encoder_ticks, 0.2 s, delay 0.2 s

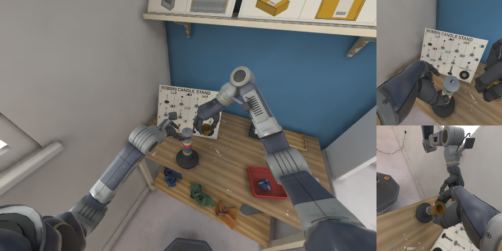R joints 8 68 -36 61 77 -107 -65, 526 -29 284, 0 0 -100, -31 95 0, 29, tips 15 24 124, 24 68 126, 7 68 125, -10 42 56, -22 42 51. L joints 42 35 -64 113 14 -76 80, 537 89 239, 31 -57 -76, -88 -48 0, 40, tips 16 -9 125, 15 -84 126, 6 -44 67, -10 -42 58, -22 -41 53. Torso joints 602. Base. Camera 116 8 706, 71 7 -70, 10 -100 0
2140,2825,1644,2737,2918,829,1305,29,15,24,124,24,68,126,7,68,125,-10,42,56,-22,42,51,2521,2444,1314,3335,2209,1187,2955,40,16,-9,125,15,-84,126,6,-44,67,-10,-42,58,-22,-41,53,602,0,0,2048

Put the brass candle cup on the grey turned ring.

2061,2919,1606,2572,2964,821,1177,14,16,37,121,23,61,124,7,63,124,-10,42,56,-21,41,51,2775,2341,1273,3375,2310,1242,2739,43,16,-7,125,15,-87,126,6,-44,74,-10,-42,63,-21,-39,58,601,0,0,2048
